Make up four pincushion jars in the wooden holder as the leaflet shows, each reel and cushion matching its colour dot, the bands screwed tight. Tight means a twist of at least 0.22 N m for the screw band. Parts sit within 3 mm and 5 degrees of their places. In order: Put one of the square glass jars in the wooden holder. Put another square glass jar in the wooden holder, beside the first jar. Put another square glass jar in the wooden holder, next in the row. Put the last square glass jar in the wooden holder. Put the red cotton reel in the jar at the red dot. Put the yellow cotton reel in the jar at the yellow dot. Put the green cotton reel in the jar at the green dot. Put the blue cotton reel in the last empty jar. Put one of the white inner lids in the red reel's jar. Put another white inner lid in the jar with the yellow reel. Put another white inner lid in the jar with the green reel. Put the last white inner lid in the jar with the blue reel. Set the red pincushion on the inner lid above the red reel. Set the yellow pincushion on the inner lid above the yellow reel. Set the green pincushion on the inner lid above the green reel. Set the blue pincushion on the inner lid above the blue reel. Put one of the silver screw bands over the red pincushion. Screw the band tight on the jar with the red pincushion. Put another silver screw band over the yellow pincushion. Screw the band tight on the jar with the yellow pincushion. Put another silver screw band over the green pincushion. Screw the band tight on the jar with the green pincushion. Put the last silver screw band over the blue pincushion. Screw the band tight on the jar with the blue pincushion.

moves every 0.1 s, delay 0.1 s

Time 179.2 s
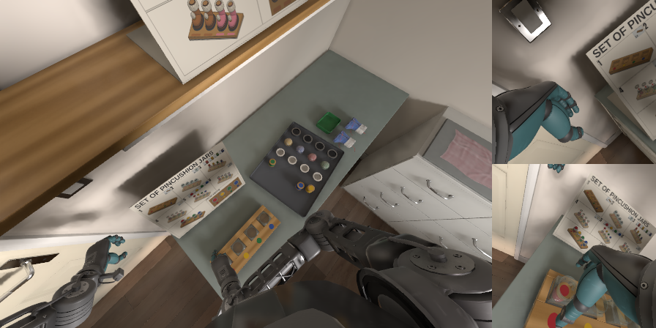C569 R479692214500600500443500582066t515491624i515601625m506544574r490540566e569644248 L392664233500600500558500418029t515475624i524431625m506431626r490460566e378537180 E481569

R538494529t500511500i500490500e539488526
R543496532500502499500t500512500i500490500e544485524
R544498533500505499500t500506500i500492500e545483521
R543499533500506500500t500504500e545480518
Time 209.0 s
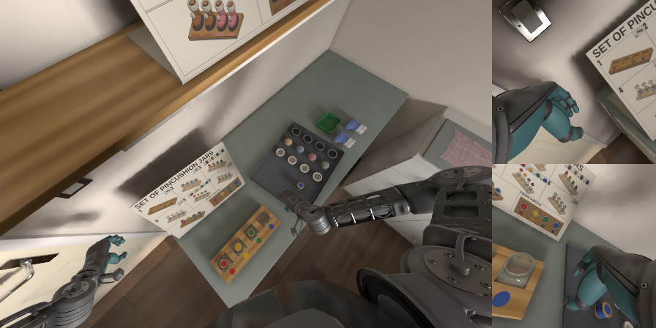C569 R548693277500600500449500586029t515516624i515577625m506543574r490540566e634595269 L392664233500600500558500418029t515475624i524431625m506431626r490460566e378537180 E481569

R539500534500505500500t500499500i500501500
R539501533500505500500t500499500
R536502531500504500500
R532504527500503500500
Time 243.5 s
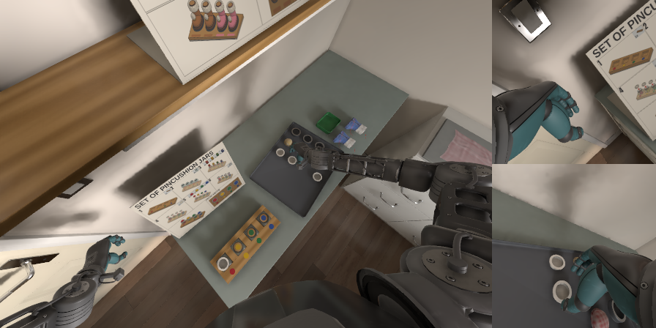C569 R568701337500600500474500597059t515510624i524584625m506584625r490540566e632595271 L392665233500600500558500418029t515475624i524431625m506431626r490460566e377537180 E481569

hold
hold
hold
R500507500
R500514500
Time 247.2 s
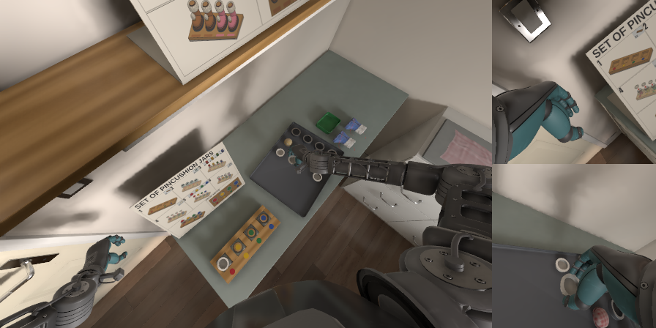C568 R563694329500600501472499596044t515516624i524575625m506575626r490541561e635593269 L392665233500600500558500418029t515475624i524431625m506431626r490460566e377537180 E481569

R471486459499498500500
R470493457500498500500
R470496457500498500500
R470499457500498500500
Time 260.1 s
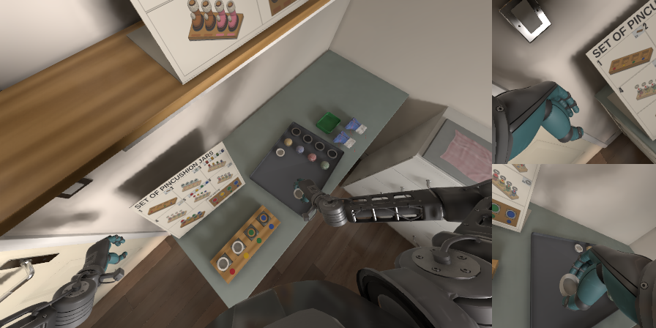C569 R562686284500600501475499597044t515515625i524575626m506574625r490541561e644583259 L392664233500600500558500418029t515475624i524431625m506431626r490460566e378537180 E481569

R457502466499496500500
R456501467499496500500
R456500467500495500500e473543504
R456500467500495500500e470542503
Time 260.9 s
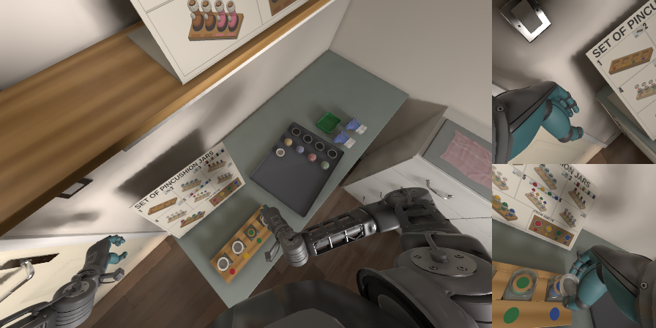C569 R524687255500600500462500593044t515515625i524575626m506574625r490541561e621619262 L392664233500600500558500418029t515475624i524431625m506431626r490460566e377537180 E481569

R464504472500496501500e465528491
R474506480500497501500
R483506487
R492504494
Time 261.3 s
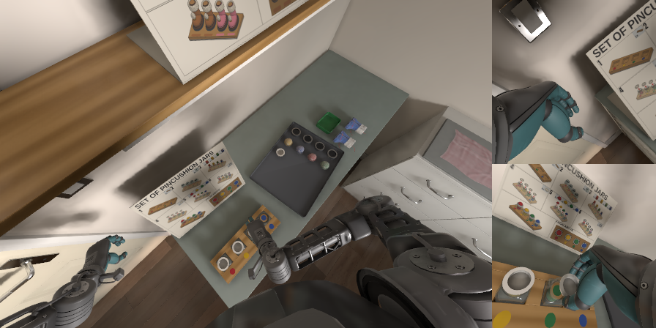C569 R510689245500600501458499591044t515515625i524575626m506574625r490541561e606632258 L392664233500600500558500418029t515475624i524431625m506431626r490460566e378537180 E481569

hold
hold
hold
hold
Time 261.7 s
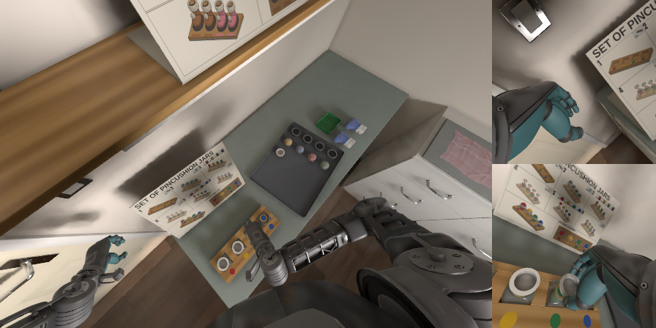C568 R509689244500600500458499591044t515515625i524575626m506574625r490541561e604633257 L392664233500600500558500418029t515475624i524431625m506431626r490460566e378537180 E481569

R500502502494499498500
R500505504489499496500
R500505504490500496500
R500505502492500497500
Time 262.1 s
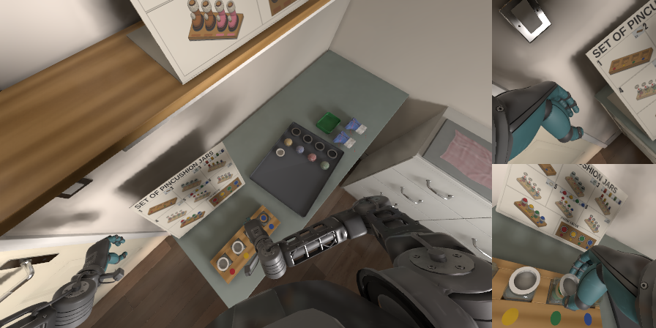C568 R509691245503600491458510590044t515515625i524575626m506574625r490541561e604633258 L392664233500600500558500418029t515475624i524431625m506431626r490460566e378537180 E481569

R500504500
R500504501
R500503500
R499502501501501500500
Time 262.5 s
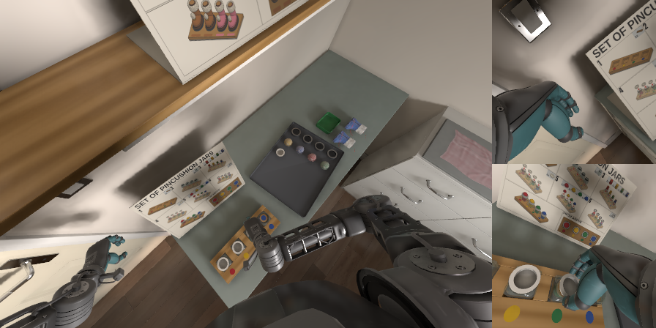C568 R509692245505599485458515589044t515515625i524575626m506574625r490541561e604632259 L392664233500600500558500418029t515475624i524431625m506431626r490460566e378537180 E481569

R500502501503501501500
R500502499506500503500
R501502498508499504500
R501502497508500504500
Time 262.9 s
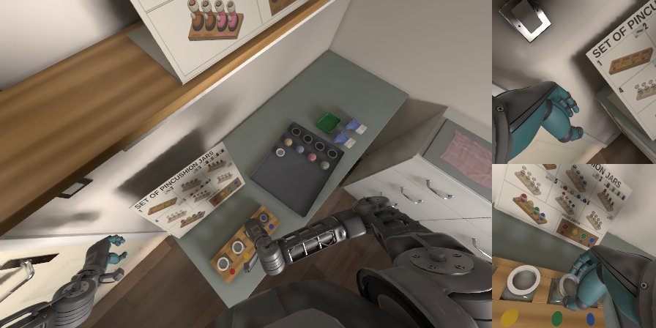C568 R509693245502600492458509590044t515515625i524575626m506574625r490541561e604633258 L392664233500600500558500418029t515475624i524431625m506431626r490460566e378537180 E481569

R501502498505500503500e500500499
R501502499502500501500
hold
R500501500t500504500m500498500
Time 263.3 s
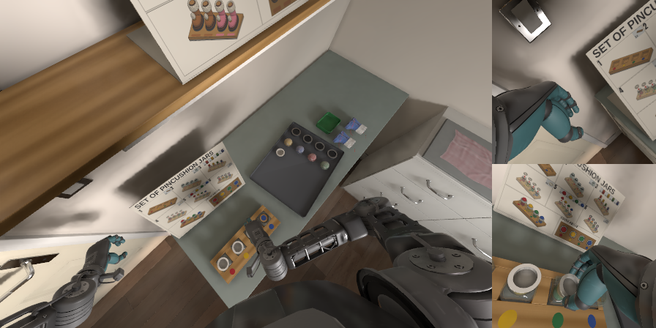C568 R509694245499600498458502591044t515515625i524575626m506574625r490541561e605633257 L392664233500600500558500418029t515475624i524431625m506431626r490460566e378537180 E481569

Rt500501500i500499500m500499500
R500500500t500499500i500501500m500501500
Rt500497500i500504500m500503500
Rt500495500i500506500m500505500
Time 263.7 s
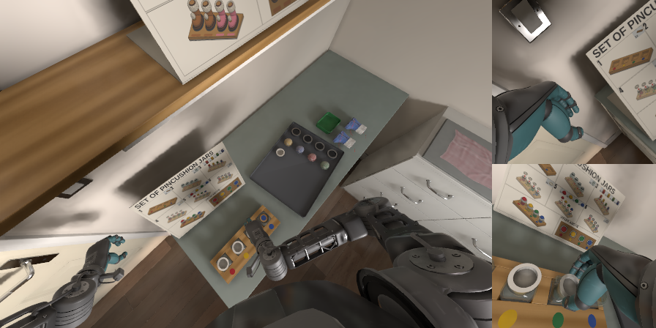C568 R509694244499600498458502591046t515514625i524575626m506575625r490541561e605633257 L392664233500600500558500418029t515475624i524431625m506431626r490460566e378537180 E481569

Rt500494500i500508500m500508500r500499502
Rt500498500r500499504
Ri500503500
Rr500500503
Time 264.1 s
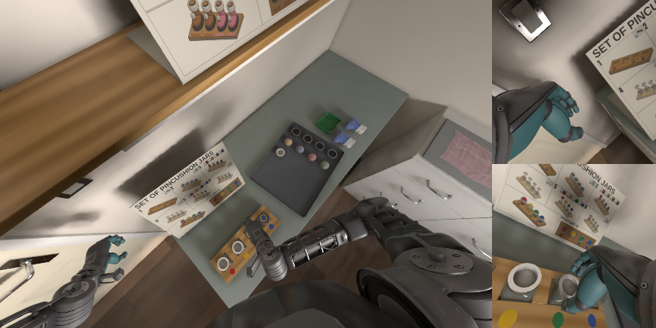C569 R509694244499600498458502591059t515509625i524584626m507583625r490540564e605633257 L392664233500600500558500418029t515475624i524431625m506431626r490460566e378537180 E481569

hold
hold
hold
R501490503501501500500
R504482510502502499500m500501500
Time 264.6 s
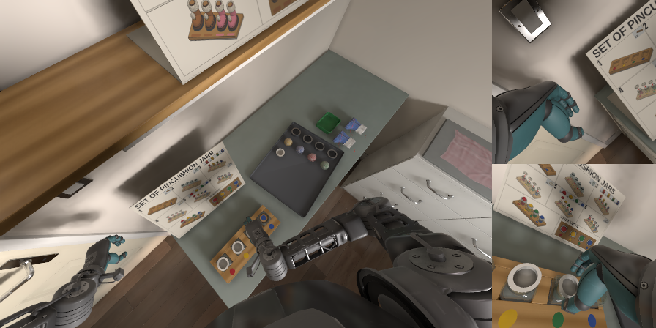C569 R509694245500600498458502591059t515510625i524584626m507583625r490540566e605633257 L392664233500600500558500418029t515475624i524431625m506431626r490460566e378537180 E481569

R510484525502503499500
R516492541501505500500
R520497549500506500500e521478518
R520498550500507500500e519477517
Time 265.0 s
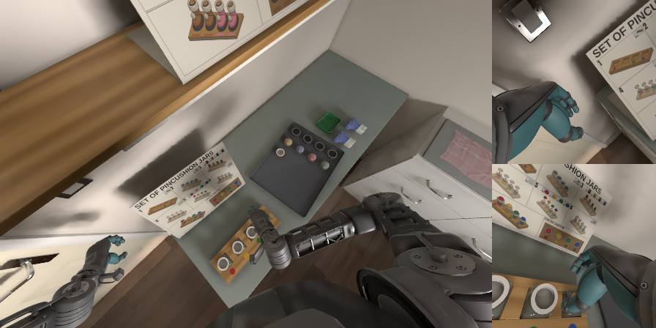C569 R514688258500600500463500593059t515510625i524584626m507584625r490540566e610629260 L392664233500600500558500418029t515475624i524431625m506431626r490460566e378537180 E481569

R520499550500507500500e518477514
R520500549500507500500e517478511
R521500550500507500500e515479510
R520499549500507500500e514480509
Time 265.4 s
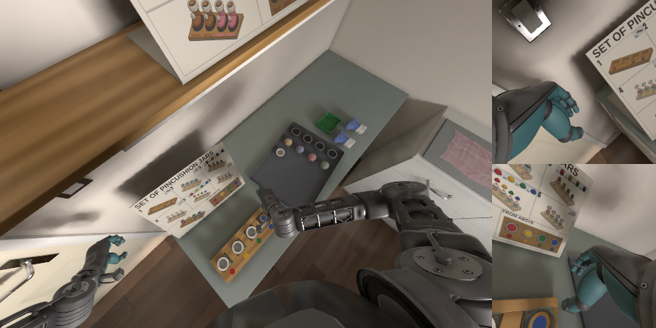C569 R523688279500600500473500596059t515510625i524584626m507584625r490540566e618619266 L392664233500600500558500418029t515475624i524431625m506431626r490460566e377537180 E481569

R520499550501507500500e511482508
R520500549501507500500e509483508
R520500549500507500500
R520499550500506500500
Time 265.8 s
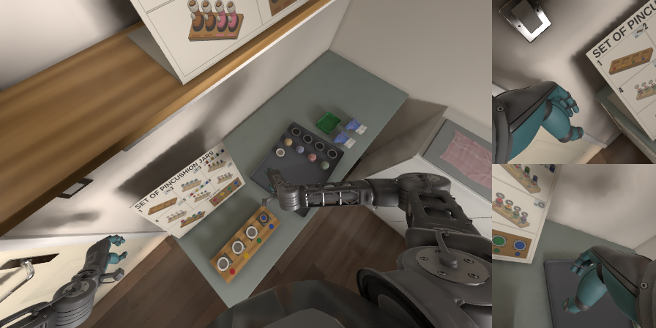C569 R532688301500600500483500599059t515510625i524584626m507584625r490540566e623611270 L392664233500600500558500418029t515475624i524431625m506431626r490460566e377537180 E481569

R520499550500506500500
R520499549500507500500
R520500549501507500500
R521501549501507500500
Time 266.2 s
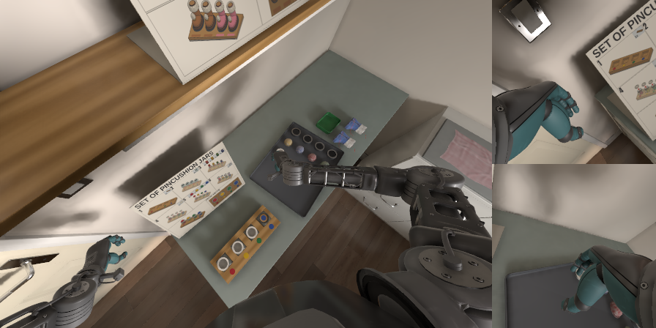C568 R541688322500600500493500600059t515510625i524584626m507584625r490540566e625606273 L392664233500600500558500418029t515475624i524431625m506431626r490460566e377537180 E481569

R520505549500507500500
R519511547500507500500e491500510
R516519539501506500500
R512525530501505500500
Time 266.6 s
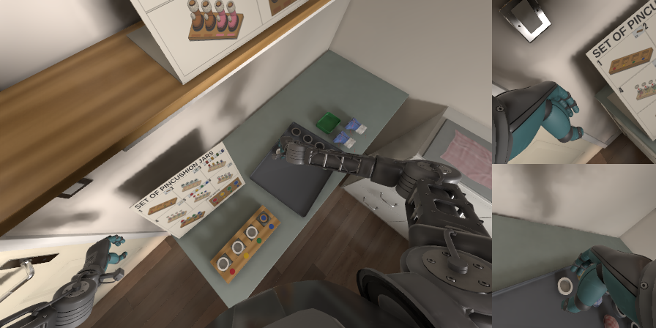C568 R550692343500600500503500600059t515510625i524584626m507584625r490540566e622605276 L392664233500600500558500418029t515475624i524431625m506431626r490460566e378537180 E481569

R507526517500504500500
R503521507500503500500
R501511501
hold
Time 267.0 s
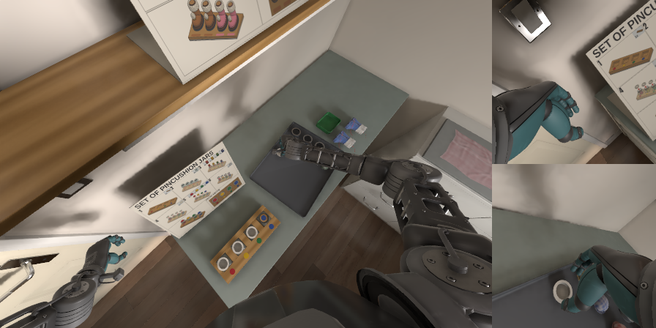C568 R553702349500600499509501600059t515510625i524584626m507584625r490540566e616609278 L392664233500600500558500418029t515475624i524431625m506431626r490460566e378537180 E481569

R500500500
hold
hold
R500507500
R500514500
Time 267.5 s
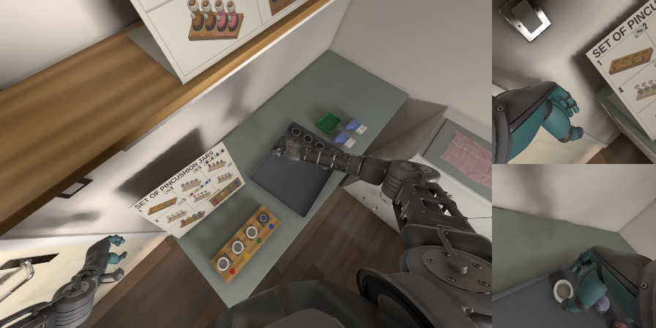C569 R553702350500600500509500600059t515510625i524584626m507584625r490540566e616610278 L392664233500600500558500418029t515475624i524431625m506431626r490460566e378537180 E481569

R500518500
R500518500
R500514500
R500509500
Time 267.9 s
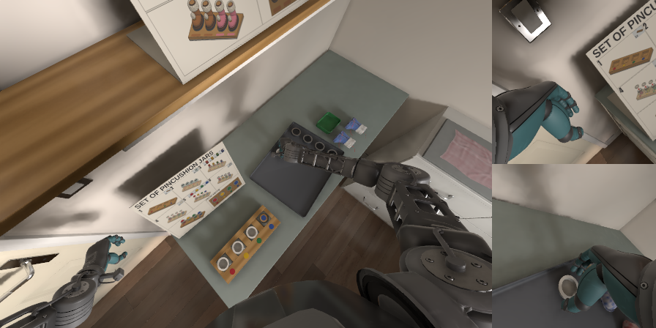C569 R553710349500600500509500600059t515510625i524584626m507584625r490540566e613613277 L392664233500600500558500418029t515475624i524431625m506431626r490460566e378537180 E481569

hold
R500501500
Rt500504500i500496500m500495500
R500501500
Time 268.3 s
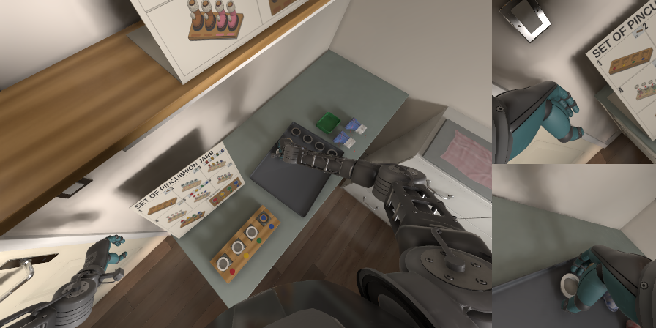C569 R553711350500600500509500600059t515510625i524584626m507584625r490540566e612614277 L392664233500600500558500418029t515475624i524431625m506431626r490460566e378537180 E481569

Rt500504500i500495500m500495500
Rt500504500i500495500m500495500
Rt500504500i500494500m500495500
Rt500504500i500494500m500495500
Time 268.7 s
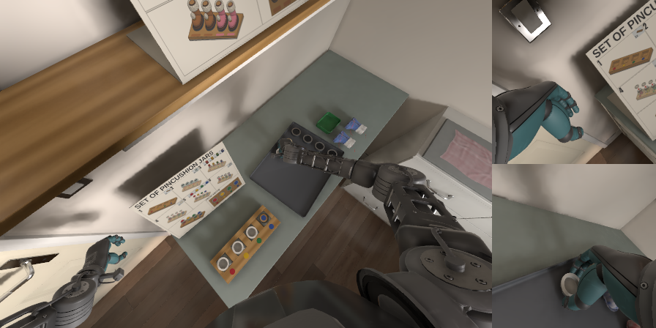C569 R553712350500600500509500600047t515515625i524577626m506577625r490540566e612614277 L392664233500600500558500418029t515475624i524431625m506431626r490460566e378537180 E481569

Rt500499500i500497500m500498500
Rt500505499i499498499m500499499r500500499
Rr500500497
Rt501507499i499498499m500498499
Ri500497500r500500497
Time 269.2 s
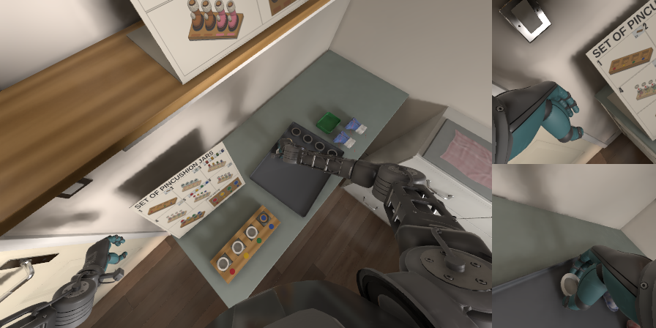C569 R553712350500600500509500600045t515515624i524575625m506575625r490540565e612614277 L392664233500600500558500418029t515475624i524431625m506431626r490460566e378537180 E481569

Rt501505500i500496500r500501498
Rt500504500r500501498
hold
hold
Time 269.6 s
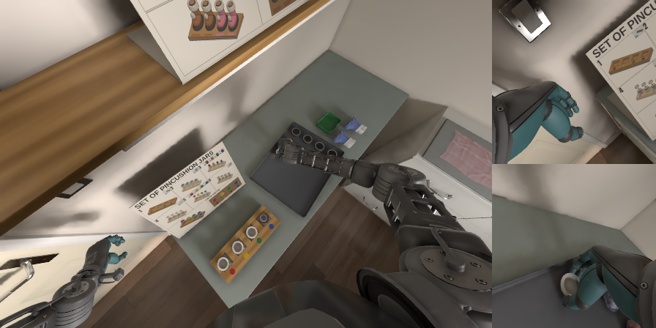C569 R553712350500600500509500600044t515515625i524575626m506575625r490541561e612614277 L392664233500600500558500418029t515475624i524431625m506431626r490460566e378537180 E481569

hold
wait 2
R500488499
R499476496500498500500e513486502
R497466489500496500500e520480501
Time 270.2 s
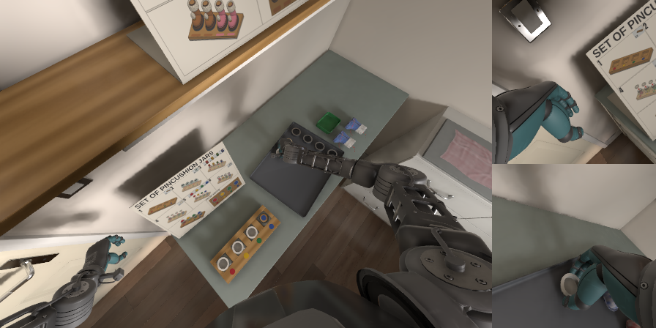C569 R552710349500600500509500600044t515515625i524574626m506575625r490541561e613614277 L392664233500600500558500418029t515475624i524431625m506431626r490460566e378537180 E481569

R494461480500494500500
R490465469500493500500
R488472461500492500500
R486480455499492500500
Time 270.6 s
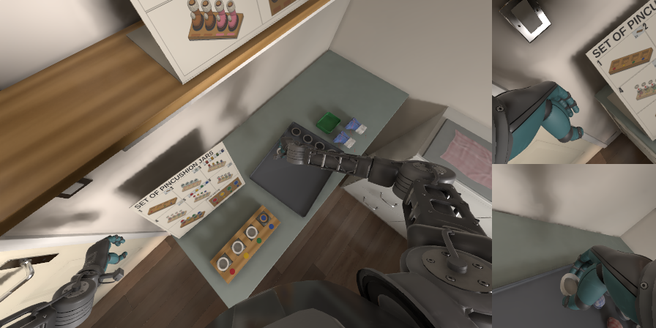C568 R550694341500600501501499600044t515515625i524574626m506575625r490541561e622605276 L392664233500600500558500418029t515475624i524431625m506431626r490460566e378537180 E481569

R485486453499493500500
R484492452500493500500
R484496451500492500500e505500494
R484499451499492500500
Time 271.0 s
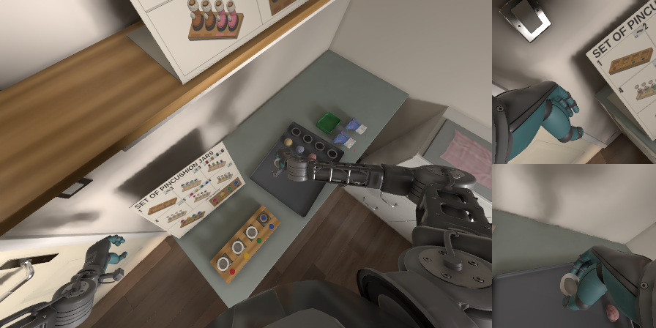C568 R543687321500600501489499599044t515515625i524574626m506575625r490541561e627603272 L392664233500600500558500418029t515475624i524431625m506431626r490460566e378537180 E481569

R484500452499493500500
R484501450499493500500
R484501450500492500500
R485501451500492500500
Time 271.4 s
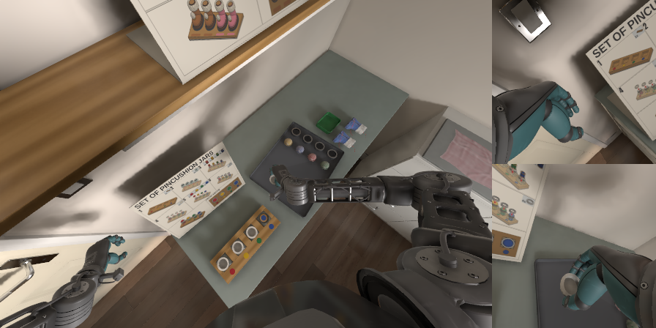C568 R536687299500600500478500598044t515515625i524574626m506575625r490541561e628606269 L392664233500600500558500418029t515475624i524431625m506431626r490460566e378537180 E481569

R485501451500493500500e494513494
R484501451500493500500
R484502452500492500500
R486504454499493500500
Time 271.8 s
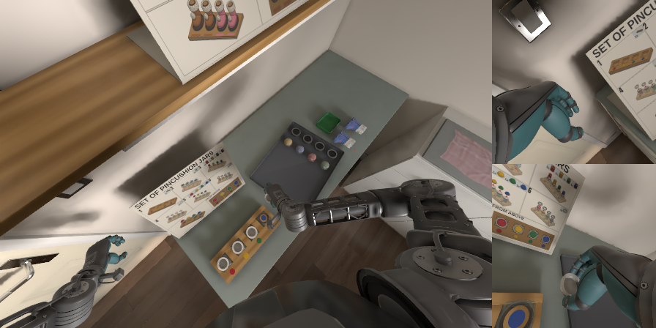C569 R530687278500600501468499595044t515515625i524574626m506575625r490541561e625612265 L392664233500600500558500418029t515475624i524431625m506431626r490460566e378537180 E481569

R488505460499494500500
R491506472500495500500
R494507482500497500500
R497504491
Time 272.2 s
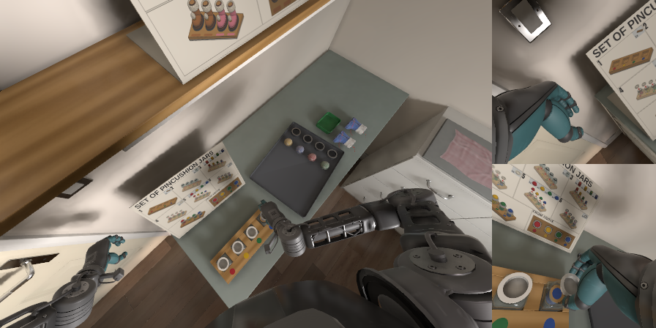C569 R524689261500600500459500591044t515515625i524574626m506575625r490541561e622619261 L392664233500600500558500418029t515475624i524431625m506431626r490460566e378537180 E481569

hold
hold
hold
hold
R500502502495500498500
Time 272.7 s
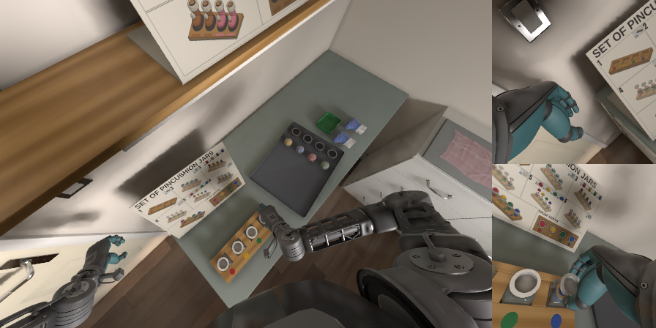C568 R523690259500600500458500591044t515515625i524574626m506575625r490541561e621621260 L392664233500600500558500418029t515475624i524431625m506431626r490460566e378537180 E481569

R500504502491500495500e495498510
R500505503491500496500
R500505501493500497500
R501504500
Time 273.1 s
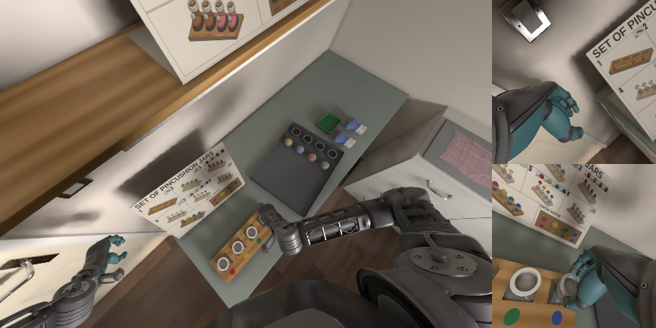C568 R523691259504599490458510590044t515515625i524574626m506575625r490541561e620620263 L392664233500600500558500418029t515475624i524431625m506431626r490460566e377537180 E481569

R499503501
R499503501
R500503501501500500500
R500502501504500501500
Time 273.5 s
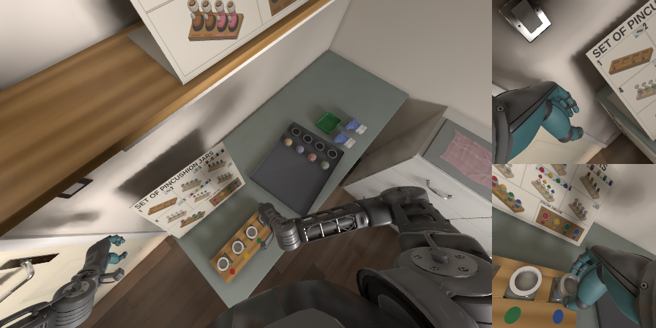C569 R523693260506599487458514590044t515515625i524574626m506575625r490541561e619620263 L392664233500600500558500418029t515475624i524431625m506431626r490460566e377537180 E481569

R500502500506500503500
R501502498507500504500
R502502497508499504500
R501502498506500503500
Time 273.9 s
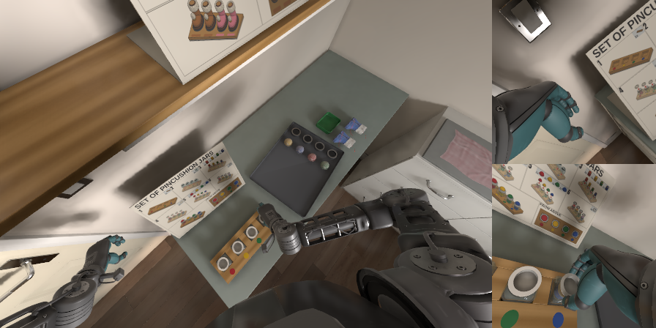C569 R523694260502600495458506591044t515515625i524574626m506575625r490541561e620621261 L392664233500600500558500418029t515475624i524431625m506431626r490460566e377537180 E481569

R501502499502500501500
R500501500
Rt500504500i500498500m500499501
Rt500501500i500499500m500499500
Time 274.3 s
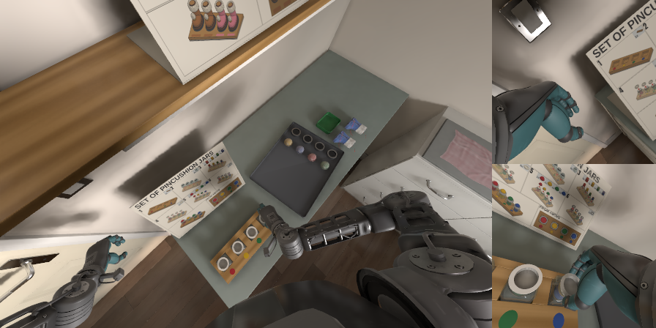C569 R524694259500600500458500591044t515515625i524574626m506575625r490541561e620621260 L392664233500600500558500418029t515475624i524431625m506431626r490460566e378537180 E481569

Rt500499500i500501500m500501500
Rt500497500i500503500m500503499
Rt500495500i500505500m500505500
Rt500495500i500508500m500507500r500499502
